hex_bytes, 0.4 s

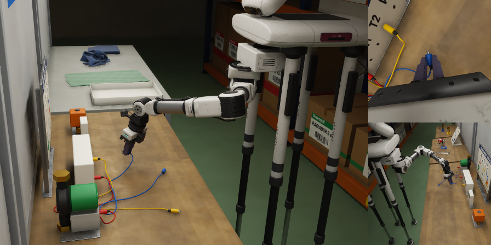R -204 770 1616, -31 93 18, 51 0 86, 14. Base. Camera 848, 1 37 93, 100 -4 0

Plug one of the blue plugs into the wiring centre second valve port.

9337E1878951808499FF8800800800
